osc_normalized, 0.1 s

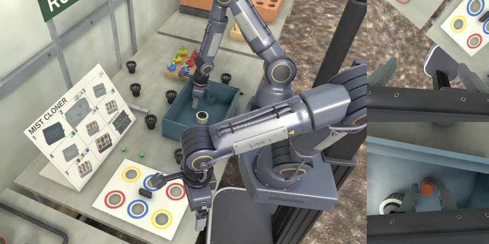R 372 -284 42, 12 0 -99, -1 -100 0, 34. L 320 400 325, 0 0 -100, 35 -94 0, 110. Base. Camera 312 792 1025, 7 -69 -72, -99 -13 3

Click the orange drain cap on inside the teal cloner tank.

[0.005, 0.000, 0.041, 0.000, 0.029, 0.000, 0.39, 0.000, 0.000, 0.000, 0.000, 0.000, 0.000, -1.00, 0.000, 0.000, 0.000]
